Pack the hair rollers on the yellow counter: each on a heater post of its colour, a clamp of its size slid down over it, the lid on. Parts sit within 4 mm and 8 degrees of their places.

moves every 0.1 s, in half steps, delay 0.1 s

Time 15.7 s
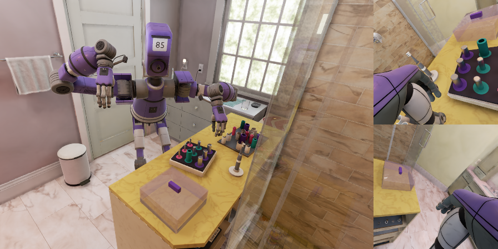C528 R424587450500600500516500401096t515488623i521606624m504606625r487607622e358581480 L557631476500600500468500595030t515476625i524431626m506431625r490460566e585601567

L581506587
L580506588e451452627
L581508589e443458615
L581508587e443470596
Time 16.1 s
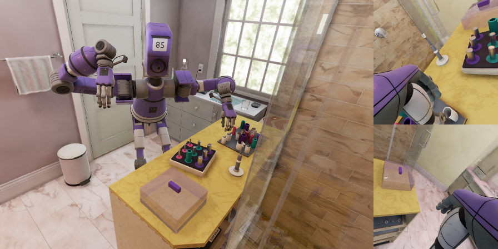C528 R424587450500600500516500401096t515488623i521606624m504606625r487607622e358581480 L574632494500600500468500595030t515476625i524431626m506431625r490460566e576591595

L577512583e446478577
L568516575e454488558
L552522556
L534522535
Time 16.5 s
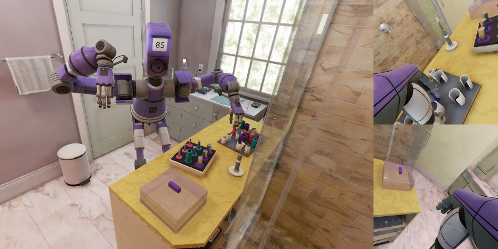C528 R424587450500600500516500401096t515488623i521606624m504606625r487607622e358580480 L589635511500600500468500595030t515476625i524431626m506431625r490460566e566588608

L515516516
hold
hold
hold
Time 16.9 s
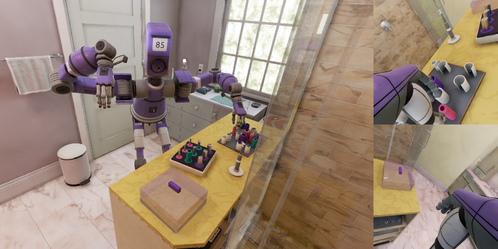C528 R424587450500600500516500401096t515488623i521606624m504606625r487607622e358580480 L592638514500600500468500595030t515476625i524431626m506431625r490460566e565588609

L498514499
L498528499t500496500i500504500m500503500
L500534500t500491500i500510500m500508500
L500530500t500495500i500502500m500503500
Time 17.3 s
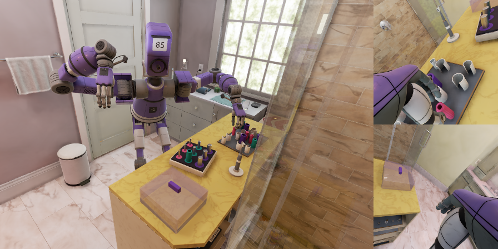C528 R424587450500600500516500401096t515488623i521606624m504606625r487607622e358580480 L592642514500600500468500595023t515472625i524435626m506434625r490460566e565587608

L500518500t501493498i500504499m500503499r500500499
Lt500498500i500504500m500502500r500500501
Lt500496500i500506500m500504500r500500501
Lt500502501i500500499m500504501
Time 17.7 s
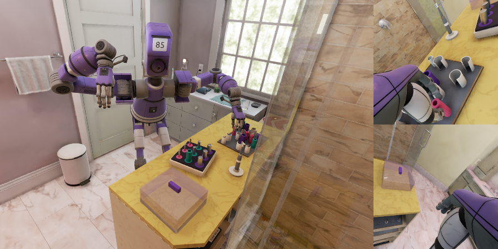C528 R424587450500600500516500401096t515488623i521606624m504606625r487607622e358580480 L592645514500600500468500595015t515468625i524440626m506438625r490460566e565587608

Lt500499499i500503499m501500500
L500498500t501494498i499504499m500501499r500500499
L498482499t501489497i499506499m500502498r500500497
L492460493t501491498
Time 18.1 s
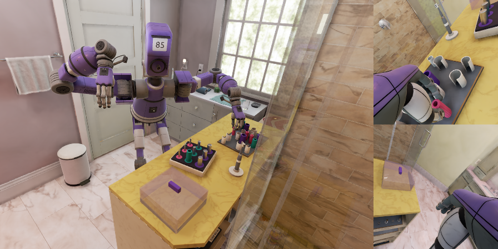C528 R424587450500600500516500401096t515488623i521606624m504606625r487607622e358580480 L592643514500600500468500595013t515468624i524441626m506439625r490460565e565587608

L476442479m500503499r500500497e508504491
L456434462t501492498i499506498r500500497e520506477
L438442443r500500497e534508458
L427458434500502500500t501490497m500504498r500500497e544510440
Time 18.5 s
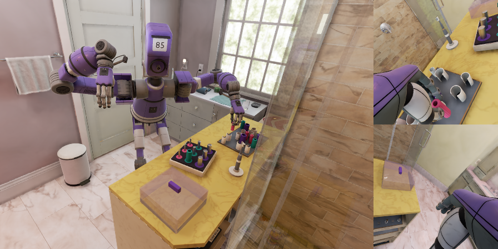C528 R424587450500600500516500401096t515488623i521606624m504606625r487607622e358581480 L585632508500600500468500595013t515467624i524441626m506439625r490460562e567588606

L420474428t502489497i499507498r500499497e552520426
L417484428r500499497
L416490426
L418490426500502500500r500499498
